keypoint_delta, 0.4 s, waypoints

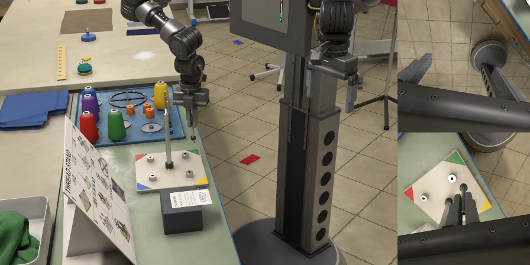R -48 829 1630, 1 100 0, 97 0 -23, 7. L 302 572 1232, 0 100 0, -61 0 79, 110. Base. Camera 984, -2 47 88, 100 3 0

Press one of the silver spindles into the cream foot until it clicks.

R497522416505500498492500500 L500500500 B500500500
